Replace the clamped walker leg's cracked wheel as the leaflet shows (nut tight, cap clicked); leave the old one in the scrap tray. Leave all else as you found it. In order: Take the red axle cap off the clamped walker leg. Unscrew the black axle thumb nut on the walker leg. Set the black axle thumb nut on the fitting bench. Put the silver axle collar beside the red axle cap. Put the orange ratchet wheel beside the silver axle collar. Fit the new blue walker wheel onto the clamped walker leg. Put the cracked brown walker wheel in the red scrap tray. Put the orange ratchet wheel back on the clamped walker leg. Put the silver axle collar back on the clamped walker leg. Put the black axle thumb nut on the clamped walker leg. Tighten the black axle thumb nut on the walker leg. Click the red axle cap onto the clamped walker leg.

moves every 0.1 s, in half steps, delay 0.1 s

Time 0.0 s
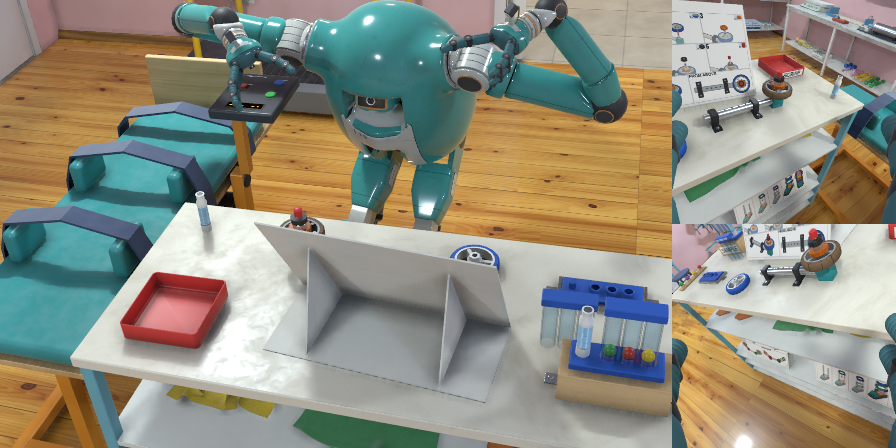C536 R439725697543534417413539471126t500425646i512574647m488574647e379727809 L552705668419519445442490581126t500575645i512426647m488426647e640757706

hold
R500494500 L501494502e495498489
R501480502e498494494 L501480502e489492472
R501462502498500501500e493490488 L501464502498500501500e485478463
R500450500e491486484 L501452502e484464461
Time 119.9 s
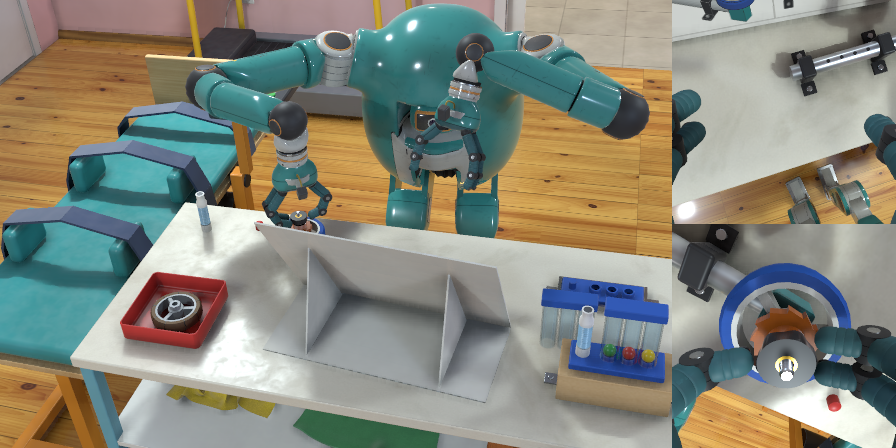C536 R460754603500600500408500460036t500473630i512526631m488526631e414706661 L532729602470587461420500560108t500563645i512438647m488438646e617706605

R500500500502384500500
R500500500502382500500t500505500i500496500m500496500e500500500
R500500500502382498500i500495500m500495500
R500500500500398498500t500505500i500495500m500495500
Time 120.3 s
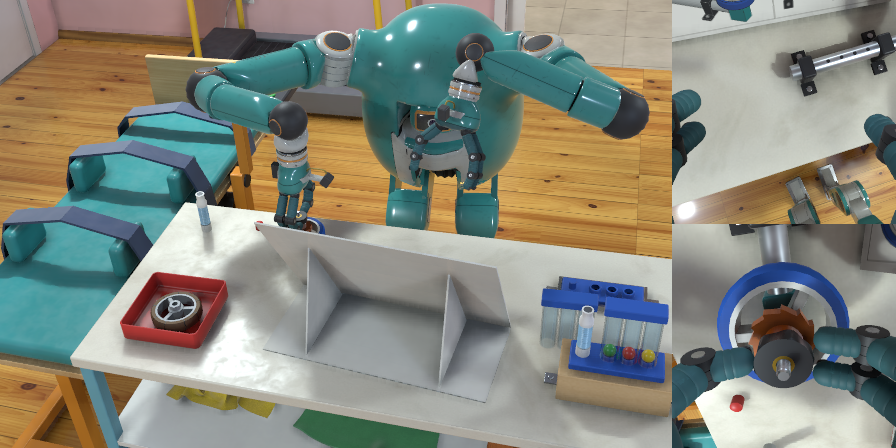C536 R460754603500600500474500403033t500475630i512524631m488524631e414707660 L532729602470587461420500560108t500563645i512438647m488438646e617706605

R498502500500482500500t500499500i500495500m500495500
R498500498500570500500t500502498i500498499m500498499
R500500498500610500500t500510494i500492496m500492496
R500500500500618502500t500518490i500487493m500487493e500488502
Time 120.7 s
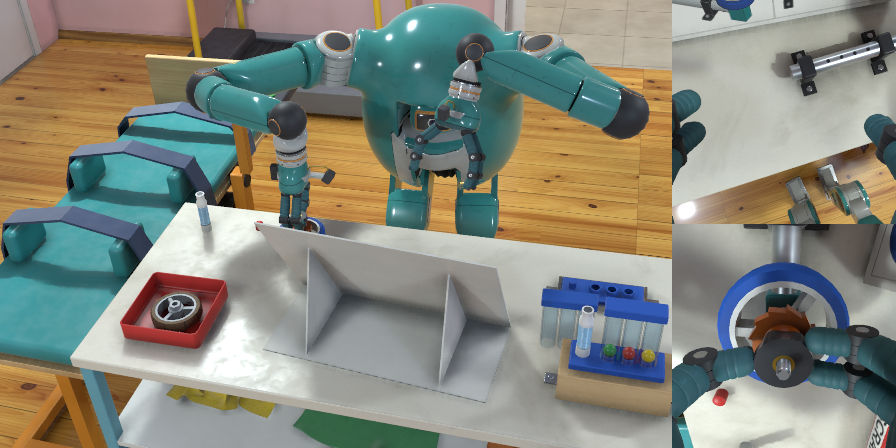C536 R460754603500600500468500405028t500475630i512520631m488521631e414707661 L532729602470587461420500560108t500563645i512438647m488438646e617706605

R500500500498618502500t500519489i500486492m500485492
R500498500498618500500t500519490i500485493m500484493
R500498500498618500500t500519490m500483492
R500498500500618500500
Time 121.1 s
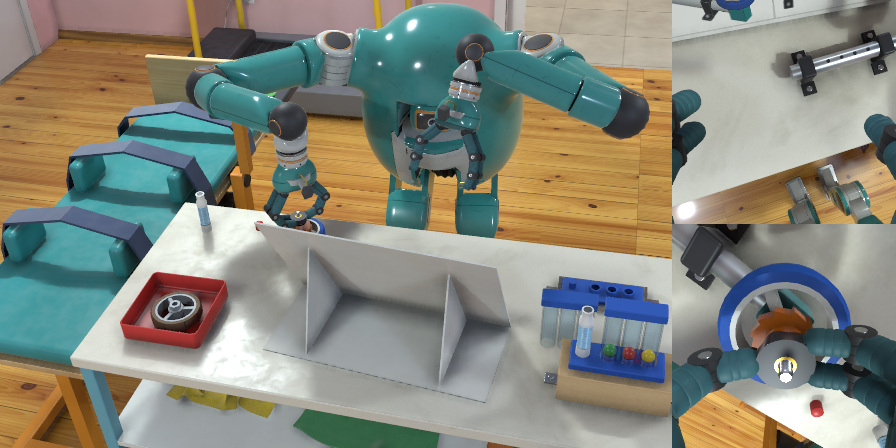C536 R460755603500600500406500466025t500478629i512519630m488520630e414706661 L532729602470587461420500560108t500563645i512438647m488438646e617705605

R500498500500618500500
R500498500498618500500e500488502
R500498500498618502500t500517491m500485493
R500498500500618500500i500486493
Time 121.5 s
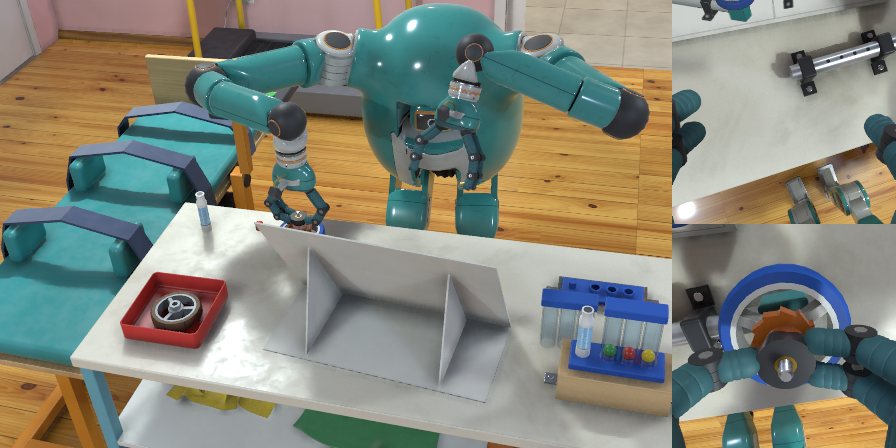C536 R460755603500600500415500552025t500478629i512519630m488520630e414705661 L532729602470587461420500560108t500563645i512438647m488438646e617706605

R500498500500618500500t500516491
R502500500498618500500t500516492i500486494
R502500500498616502500i500487494e500488502
R502498500500616500500
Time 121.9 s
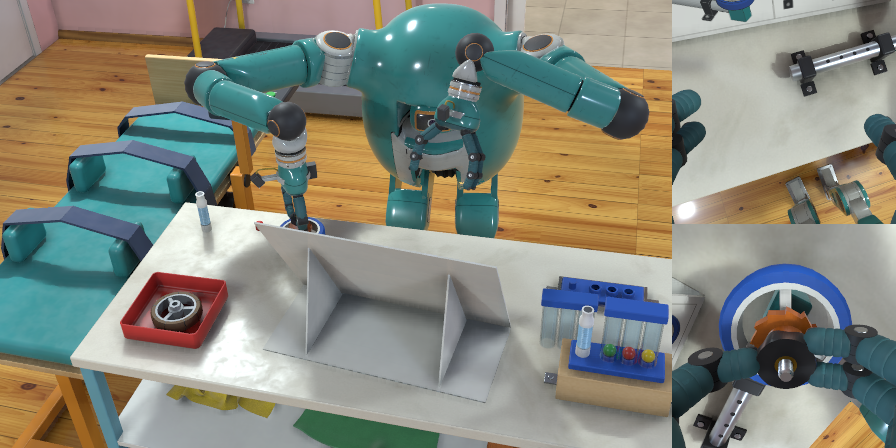C536 R460755603500600500488500599025t500478629i512519630m488520630e414704661 L532729602470587461420500560108t500563645i512438647m488438646e617706605

R502498500500618500500
R502500500500618500500
R502500500498618500500t500515492m500486494
R502498500498618502500e500490502
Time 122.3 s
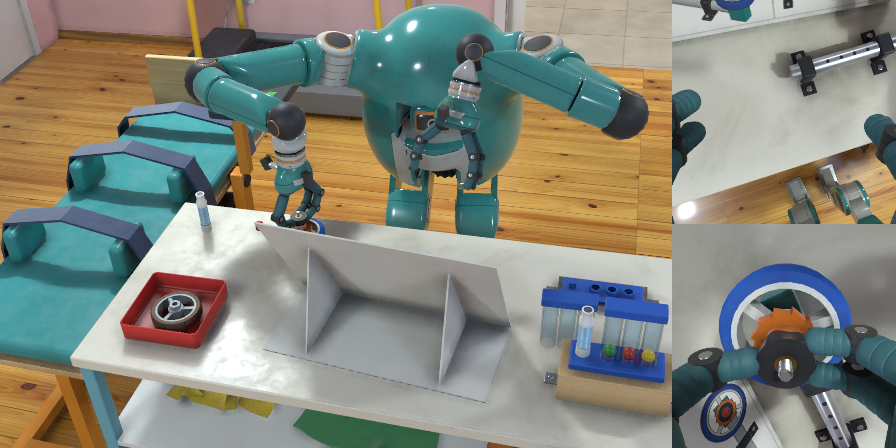C536 R460755603500600500570500572025t500478629i512519630m488520630e414702662 L532729602470587461420500560108t500563645i512438647m488438646e616706605

R502498500500618502500
R502500498500618500500t500511495i500490496m500489496
R502500498498618500500t500504498i500496499m500496499
R502500498498610500500t500499500i500501500m500501500e500488500
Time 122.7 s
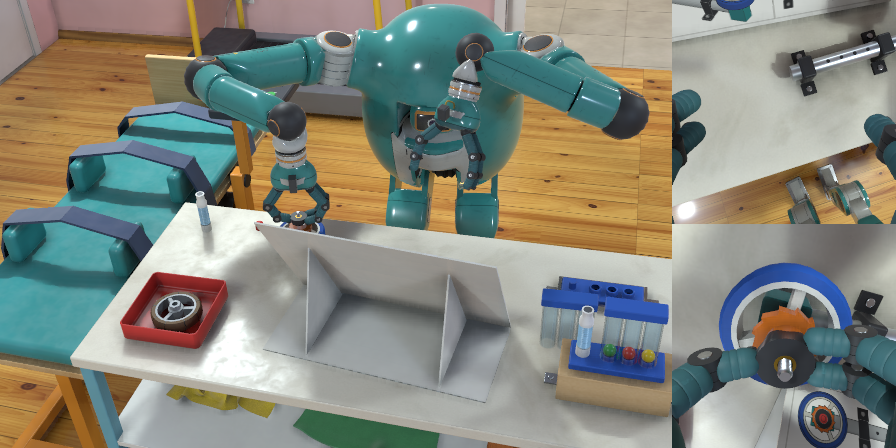C536 R460755604500600500600500490025t500477629i512519630m488520630e414701662 L532729602470587461420500560108t500563645i512438647m488438646e617706605

R500500498500568500500t500498500i500502500m500502500
R500500498500524500500t500498500i500504500m500503500
Rt500497500i500504500m500504500
hold
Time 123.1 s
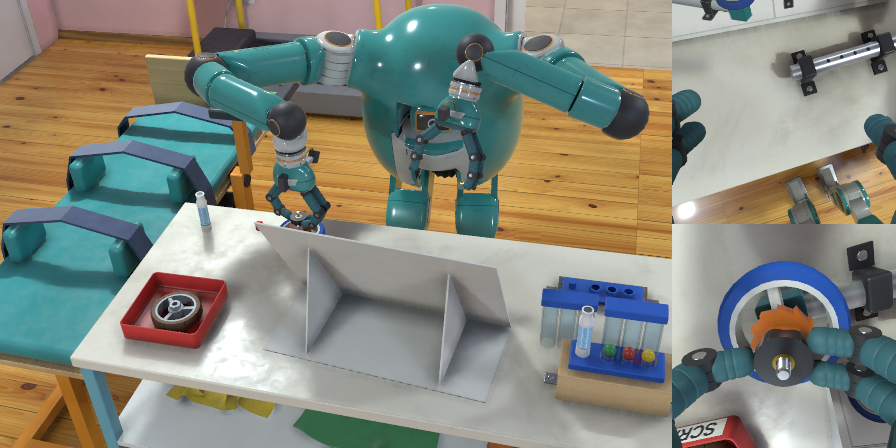C536 R460755603500600500587500450031t500474630i512522631m488522631e414699662 L532729602470587461420500560108t500563645i512438647m488438646e617706605

Rt500498499
R500500500500492500500t500500499i500502500
R500500500500450500500t500501500
R500500500502406500500
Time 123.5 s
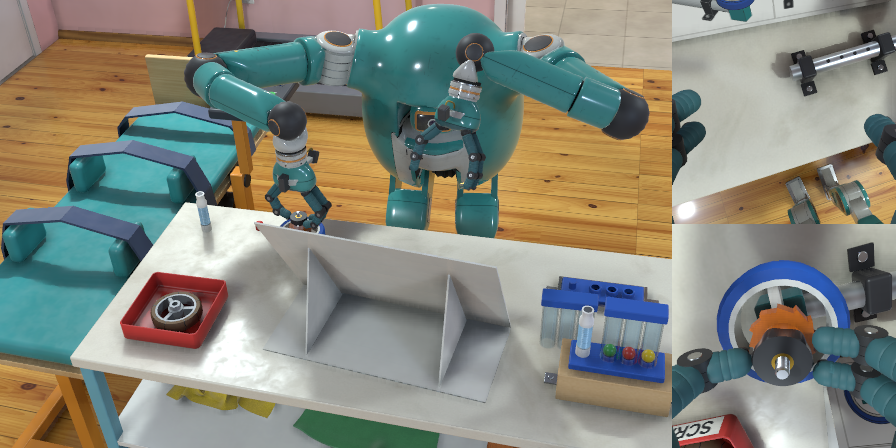C536 R460755603500600500590500457036t500472629i512525631m488525631e414699662 L532729602470587461420500560108t500563645i512438647m488438646e616706605

R500502500502388500500
R500500500500384500500
R500500500500382500500e500500500
R500500500502382500500
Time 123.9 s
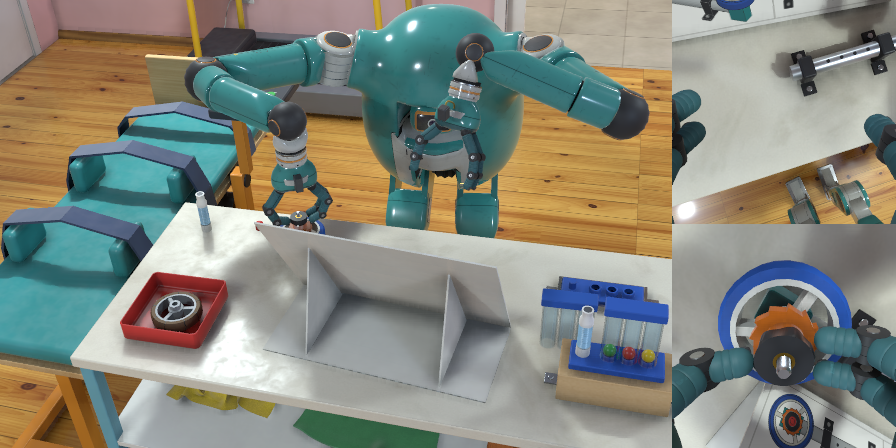C536 R460755603500600500592500540035t500473629i512526631m488525631e414701662 L532729602470587461420500560108t500563645i512438647m488438646e616706605

R500500500502384500500
R500502500500384500500
R500500500500382498500
R502500500502382500500
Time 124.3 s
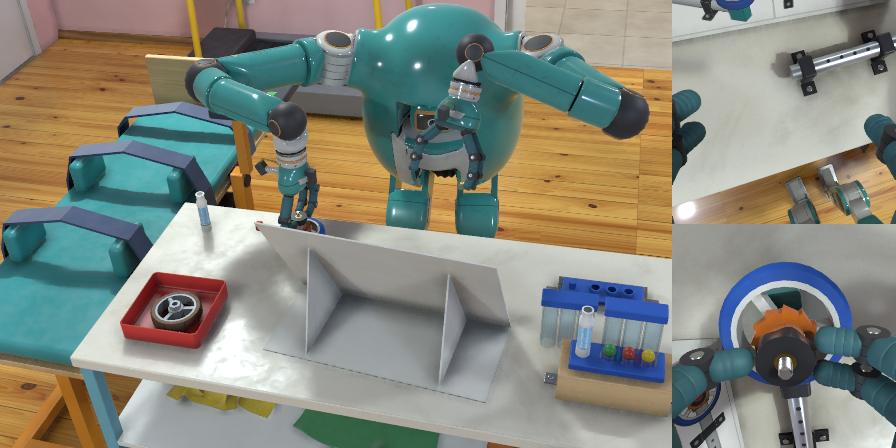C536 R460755603500600500527500596035t500473629i512526631m488525631e414702661 L532729602470587461420500560108t500563645i512438647m488438646e617706605

R502500500500384500500
R500500500500384500500e500500500
R500500500502382500500
R500498500502382500500
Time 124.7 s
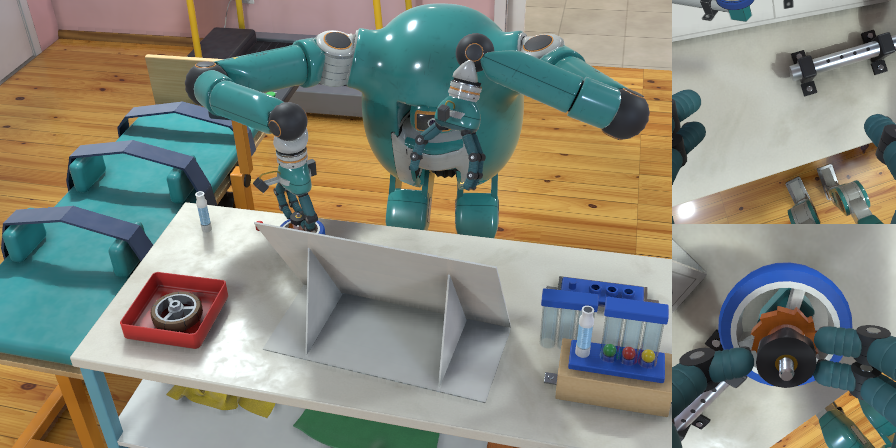C536 R460755603500600500442500581035t500473629i512526631m488525631e414704661 L532729602470587461420500560108t500563645i512438647m488438646e617706605

R500500500500384498500
R500500500500384498500
R500500502500384500500e500500500
R500500502500382500500
